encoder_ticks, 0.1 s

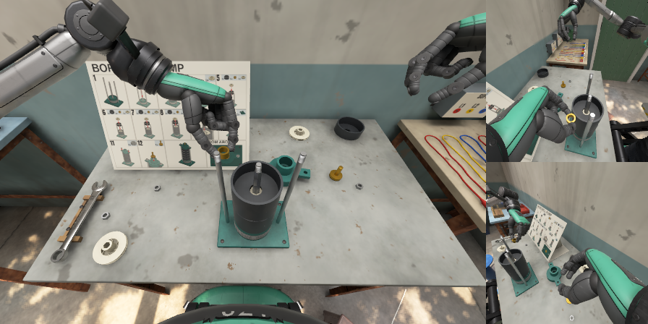R joints 43 81 -11 104 125 -84 2, 401 -291 314, -30 44 -84, 82 57 1, 16, tips 16 31 124, 24 62 125, 6 62 125, -10 41 66, -22 39 59. L joints 74 53 -58 118 114 -70 10, 351 36 236, -49 -26 -83, -48 88 1, 8, tips 15 -30 124, 16 -61 125, 7 -45 63, -10 -43 56, -22 -41 51. Torso joints 265. Base. Head 0 45. Camera 125 0 473, 63 0 -78, 0 -100 0
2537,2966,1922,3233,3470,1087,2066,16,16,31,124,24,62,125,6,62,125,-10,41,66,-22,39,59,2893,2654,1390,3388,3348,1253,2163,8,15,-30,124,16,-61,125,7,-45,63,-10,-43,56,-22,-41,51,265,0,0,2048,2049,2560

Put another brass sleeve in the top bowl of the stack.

2536,2967,1923,3233,3471,1088,2065,16,16,31,124,24,62,125,6,62,125,-10,41,66,-22,39,60,2945,2546,1384,3352,3349,1216,2190,0,16,-37,122,16,-53,123,7,-45,63,-10,-43,56,-21,-41,51,265,0,0,2048,2048,2559
